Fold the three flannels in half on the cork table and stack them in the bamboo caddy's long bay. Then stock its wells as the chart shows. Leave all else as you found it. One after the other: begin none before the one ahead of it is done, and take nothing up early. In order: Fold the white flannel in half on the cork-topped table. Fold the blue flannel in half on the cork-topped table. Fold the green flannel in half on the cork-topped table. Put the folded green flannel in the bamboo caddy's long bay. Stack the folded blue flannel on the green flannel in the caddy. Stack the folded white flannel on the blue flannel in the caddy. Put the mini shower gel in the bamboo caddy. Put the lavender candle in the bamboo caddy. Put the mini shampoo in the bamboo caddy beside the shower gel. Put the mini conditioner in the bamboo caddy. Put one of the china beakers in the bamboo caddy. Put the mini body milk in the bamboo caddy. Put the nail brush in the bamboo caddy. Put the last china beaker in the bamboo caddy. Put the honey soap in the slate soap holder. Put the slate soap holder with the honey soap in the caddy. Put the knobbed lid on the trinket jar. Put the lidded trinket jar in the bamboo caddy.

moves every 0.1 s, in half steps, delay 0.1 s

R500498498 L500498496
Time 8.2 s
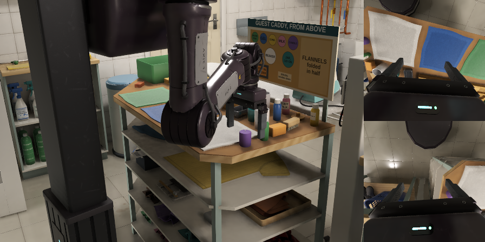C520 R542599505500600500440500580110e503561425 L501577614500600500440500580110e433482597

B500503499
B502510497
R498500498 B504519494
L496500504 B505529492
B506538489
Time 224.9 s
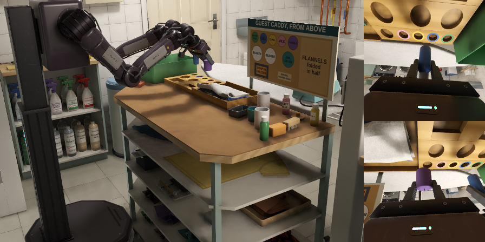C520 R530593723551577539440500580039e438587649 L517592764556577531452500588030e402581732

R513514519 L505520518
R523520527 L509530528
R528526535 L511536532
R530528539 L509540532500498500500
R530528537 L505534524
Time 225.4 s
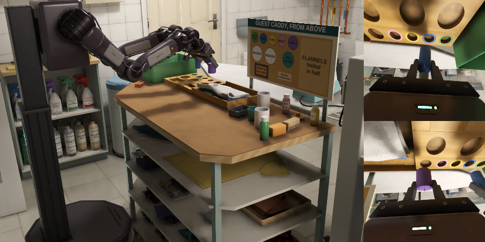C520 R537600731551577539440500580039e441581655 L520601772556577531451500587030e403579733

R525526531502498498500 L503526514
R515524519 L500520504
R508522510 L498518498
R504520504 L498516498
R500518500 L498512500
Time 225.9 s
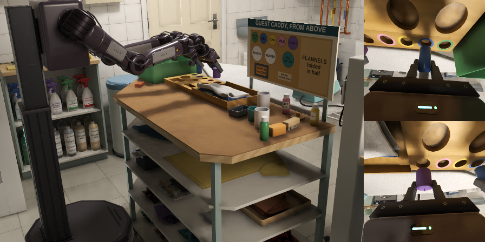C520 R542607737551576539439500579039e443576658 L521608774556577531451500587030e403579733

R498516498 L498508500
R498512498 L498506498
R498508498
R498504498
hold
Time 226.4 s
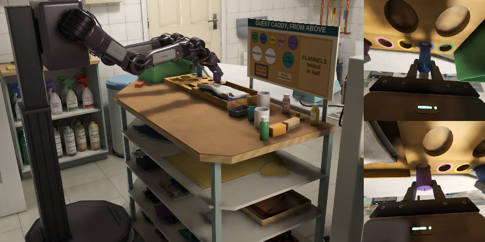C520 R542611737551576540439500579039e443576658 L521610774556577531451500587030e403579732

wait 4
R496496496
hold
R498498496
hold
hold
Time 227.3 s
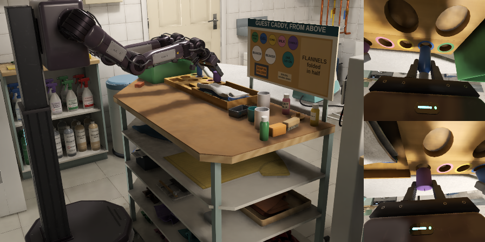C520 R542611737551576540439500579039e443576658 L521610774556577531451500587030e403579732

L496498500
R496498496
R496500496 L496500500
R498504496 L496504498
R498506496 L496506498
R498506496 L496506498
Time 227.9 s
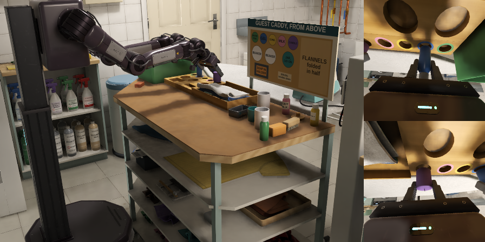C520 R542612737551576540439500579039e443576658 L521611774556577531451500587030e403579732

R496506496 L496506498
R496506498 L498506498
R498504498 L498504498
R498504498 L496504498
hold
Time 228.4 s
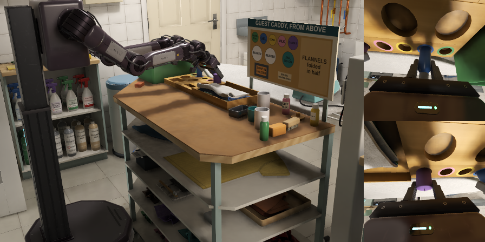C520 R542615737551576540439500579039e443577658 L521613774556577531451500587030e403580732

R496500498 L496500500
L498498500
hold
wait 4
L496498496
hold
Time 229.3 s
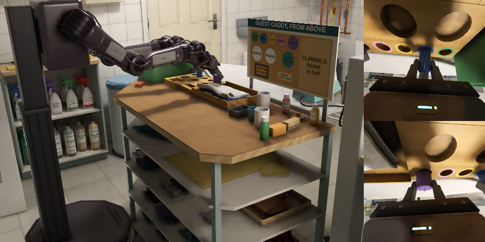C520 R542615737551576540439500579039e443577658 L521614774556577531451500587030e403580732

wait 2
R496500496
R496502496 L496500498
R498504498 L496504498
R498506498 L498508500
R498508498 L498508500
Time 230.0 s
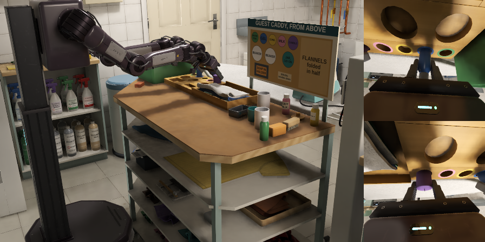C520 R542616737551576540439500579039e443577658 L521615774556577531451500587030e402580732

R496508496 L498506498
R496506496 L496506498
R496504498 L496504498
R498504498 L496506498
R498506498 L496506498500500500500
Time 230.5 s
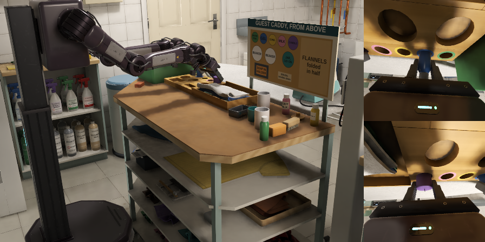C520 R542618737551576540439500579039e443577658 L521616774556576532451500587030e402580732

L496508498
hold
hold
R498504496500500502508 L496504498500500502510
R498500496 L496502498
hold
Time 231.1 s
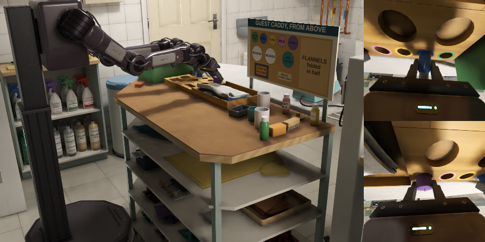C520 R542618737551576540439499579039e443577658 L521616774557576532451500587030e402580732

L498498500
hold
R496496498
R496494498 L494494498
R494492496 L492492496
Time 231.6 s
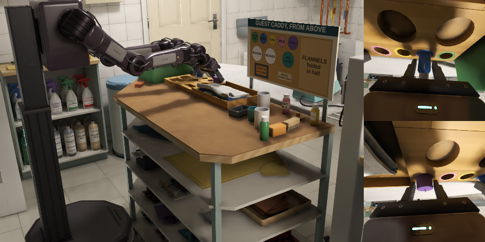C520 R542618736551576540439499579047e443577658 L521616774556576532451500587040e402580732

R492486494 L492488496
R490482492 L490482494
R488476491 L488476493
R486472489 L486472491
R485468487 L482468491
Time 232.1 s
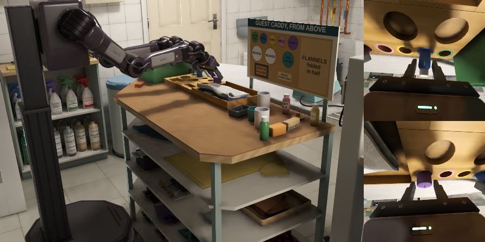C520 R540614735551576540439499579047e441580657 L519612773556576532451500587040e400582732

R485464487 L480464489
R485460487500498500500 L479464483500502500500
R488458489498494500505 L475468475500506500500
R494456496498490500500 L470476463500512500500
R498460500500488500500 L466482452500518500503
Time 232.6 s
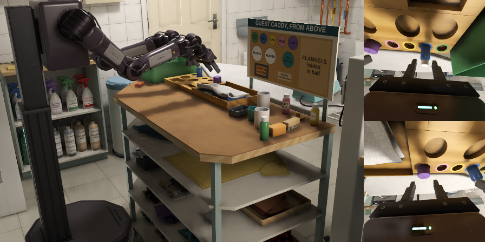C520 R537605733550577540437500578047e440581655 L514604769557576531453500588040e397585731

R498470502500490500500 L464488444500522500500
R500482502500492500500 L461492438500524500504
R500490500 L459494434500524500500
L463494438500524500500
L478496463500516500500
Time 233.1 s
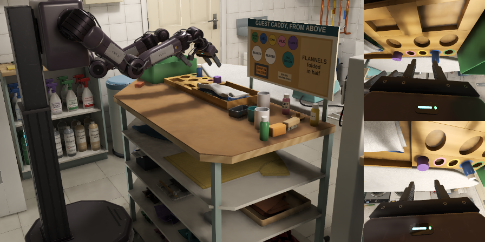C520 R537598733546577544431500573052e441579657 L503601752563576517474500597044e386595722

L493500488e500500506
Le503496524
L498500500
L485496477500508500503e496502498
L468492451500518500500e487510475
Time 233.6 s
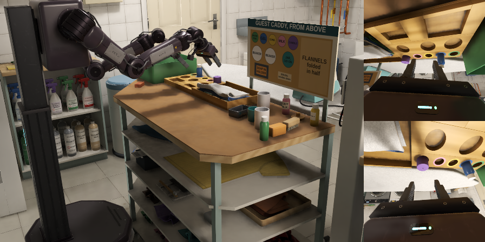C520 R538598734546577544431500573052e441579657 L501601749563576514479500598044e384596723

L472494457500516500500e493506478
Le504498502
Le509492518
L500500502e509490524
Le509490526
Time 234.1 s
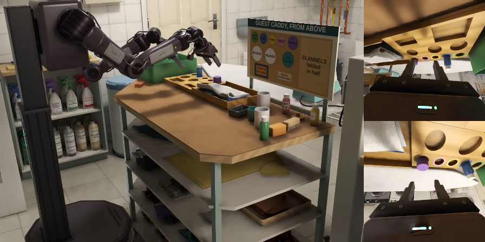C520 R537598733546577544431500573052e441579657 L497600742564576508488500599047e383597724

L489498485500506500500e508496508
L474494459500516500500e501504470
L470494451498518500500e500504460
L483496471e506496494
Le513490529
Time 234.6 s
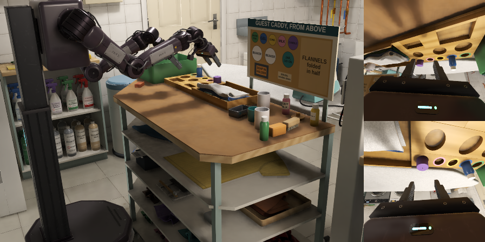C520 R537598733546577544431500573052e441579657 L493600736564576502496500600047e383598720

L500500502e514488545
Le512484549
L498498498500502500500e508482554
Le505478562
Le503474568
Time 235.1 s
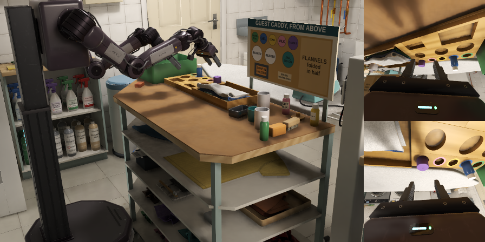C520 R538598733546577544431500573052e441579657 L492600735565576501498500600047e384595730

L498498500e503470570
Le501464570
Le499460570
Le499456568
Le499452564
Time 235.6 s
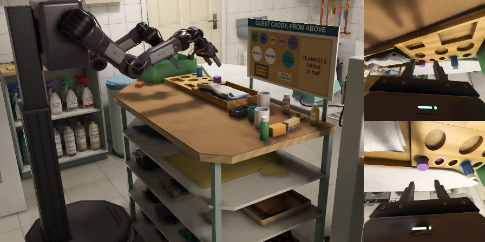C520 R537598733546577544431500573052e441579657 L492600735564577501498500600047e384584753

Le499446560
Le502444556
Le504442550
L494498494500502500503e502444542
L481494471500510500500e497468524
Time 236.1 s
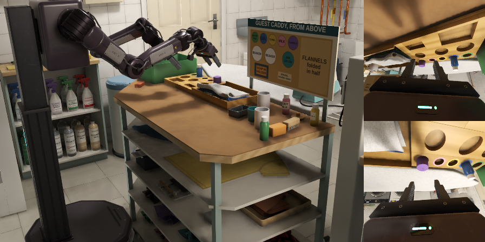C520 R537598733546577544431500573052e441579657 L492600735564577501498500600047e383569768

L466494444500520500500e492494510
L459494434500526500500e490506502
L457492434500526500500
L463492440500524500500
L468496449500520500500
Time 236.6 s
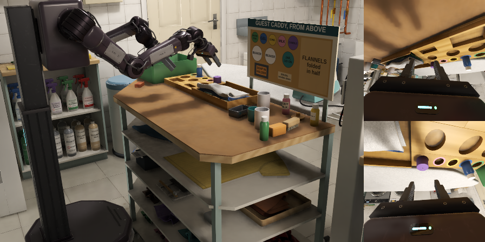C520 R537598733546577544431500573052e441579657 L483598721564576489517500598050e381570769

L478496463500514500503
L485496477500508500500
L492498490500504500500
hold
L500498498500500500503
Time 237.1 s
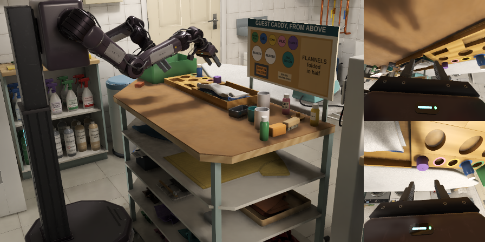C520 R537598733546577544431500573052e441579657 L479598714562576483527500596051e380570769

hold
L498498498
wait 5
R498500498 L500500498
hold
hold
